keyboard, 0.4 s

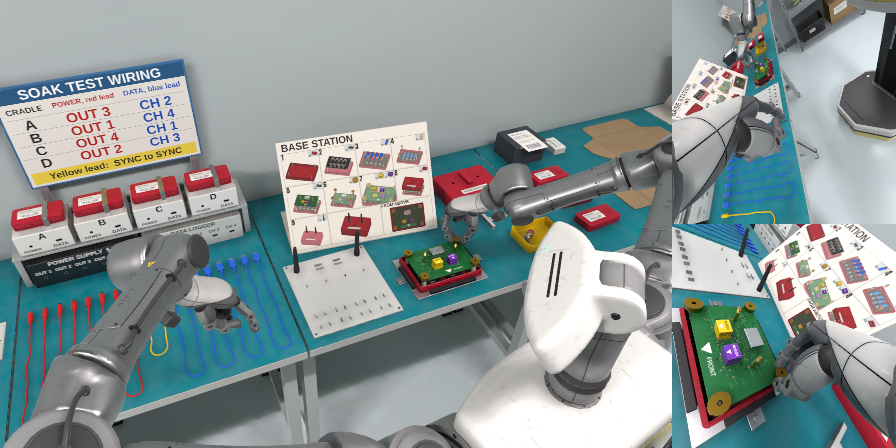R 309 946 1058, 1 100 -1, -86 1 50, 13, tips 16 35 134, 26 65 135, 7 65 136, -11 47 60. L -225 767 598, -12 99 -8, -80 -14 -59, 0, tips 27 -85 102, 31 -119 131, 6 -44 70, -11 -41 63. Base. Camera 998, -1 65 76, 100 1 0

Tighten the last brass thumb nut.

R> a1 e33 x13 thumb -1 -1 0
